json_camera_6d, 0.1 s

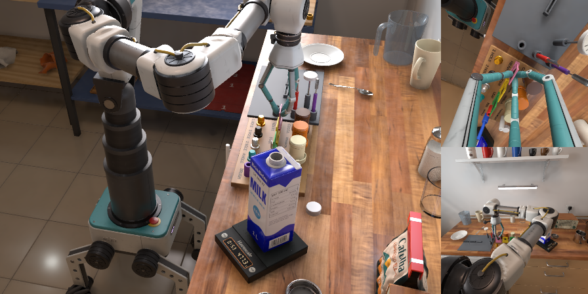R 161 -96 1363, 0 77 63, 98 14 -17, 5, tips 0 -10 199, 6 5 199, -7 5 199. Base. Camera 1770, 0 -77 -63
{"arm": {"position": [0.161, -0.096, 1.363], "rotation": [0.219, -0.618, 0.755, 0.976, 0.139, -0.169], "gripper": 0.005, "thumb": [0.000, -0.010, 0.199], "index": [0.006, 0.005, 0.199], "middle": [-0.007, 0.005, 0.199]}, "base": [0.000, 0.000, 0.000]}

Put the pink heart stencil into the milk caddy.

{"arm": {"position": [0.161, -0.096, 1.363], "rotation": [0.219, -0.618, 0.755, 0.976, 0.138, -0.169], "gripper": 0.016, "thumb": [0.000, -0.016, 0.199], "index": [0.013, 0.008, 0.199], "middle": [-0.011, 0.007, 0.199]}, "base": [0.000, 0.000, 0.000]}
